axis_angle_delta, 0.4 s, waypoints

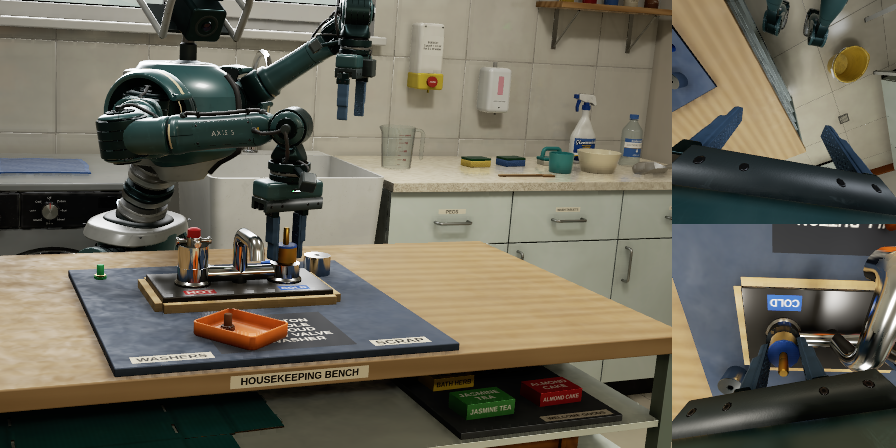R 466 -499 82, -1 1 -100, -58 -81 0, 37. L 417 -9 277, 0 0 -100, 0 100 0, 110. Base. Camera 1015 -1973 458, -29 93 -20, 95 31 6

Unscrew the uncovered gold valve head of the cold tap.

right position: 0.0 -0.1 0.0; gripper: 4.7
base: 0.0 0.0 0.0
